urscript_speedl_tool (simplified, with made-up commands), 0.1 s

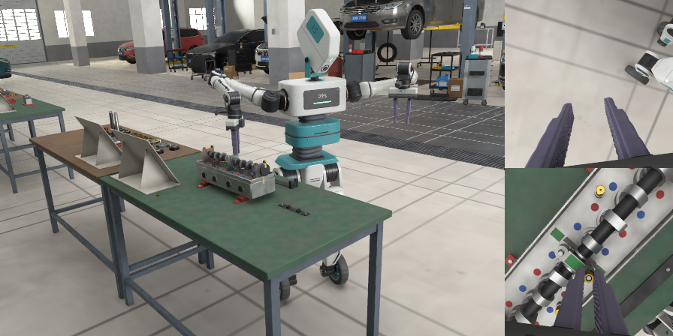R -106 578 2083, -1 100 0, 28 0 96, 13. L 717 491 2185, 0 100 0, -91 0 42, 44. Base. Camera 763, -1 30 95, 100 5 0

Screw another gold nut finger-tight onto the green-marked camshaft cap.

right: speedl(in_tool([0.000, 0.000, 0.000, 0.00, 0.00, 0.00]), a=5)
right: rq_move(200)
left: speedl(in_tool([0.000, 0.000, 0.000, 0.00, 0.00, 0.00]), a=5)
left: rq_move(168)
set_base([0.000, 0.000, 0.00])
